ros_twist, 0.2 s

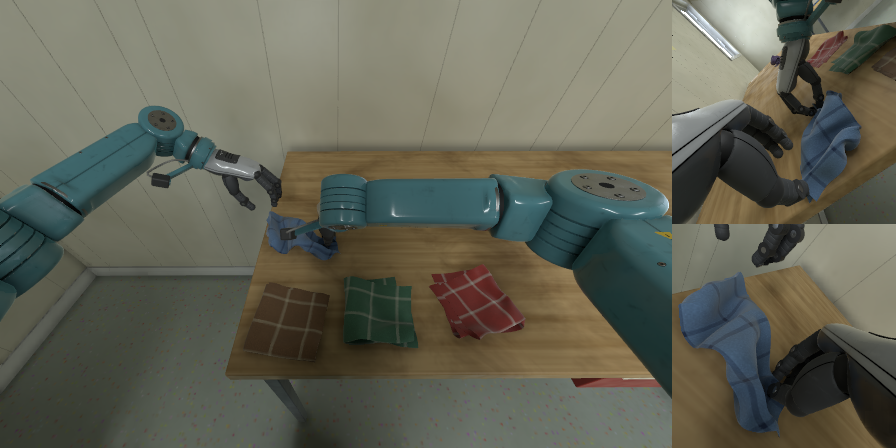R 573 16 815, 1 0 -100, 99 12 1, 0, tips 18 42 122, 23 57 124, 4 56 124. L 635 168 872, 1 -26 -97, -5 96 -26, 41, tips 14 -19 124, 22 -75 126, 4 -75 126. Base. Head 0 45. Camera 211 0 1226, 71 0 -71, 0 -100 0

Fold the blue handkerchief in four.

right_twist: {linear: {x: 0.002, y: 0.000, z: 0.021}, angular: {x: 0.00, y: 0.00, z: 0.00}}
right_gripper: {position: 0.000}
right_thumb: {thumb_x: 0.000, thumb_y: 0.000, thumb_z: 0.000}
right_index: {index_x: 0.000, index_y: 0.000, index_z: 0.000}
right_middle: {middle_x: 0.000, middle_y: 0.000, middle_z: 0.000}
left_twist: {linear: {x: -0.017, y: 0.022, z: 0.029}, angular: {x: 0.07, y: 0.04, z: 0.41}}
left_gripper: {position: 0.041}
left_thumb: {thumb_x: 0.000, thumb_y: 0.000, thumb_z: 0.000}
left_index: {index_x: 0.000, index_y: 0.000, index_z: 0.000}
left_middle: {middle_x: 0.000, middle_y: 0.000, middle_z: 0.000}
cmd_vel: {linear: {x: 0.000, y: 0.000}, angular: {z: 0.00}}
head: {pan: 0.00, tilt: 0.00}
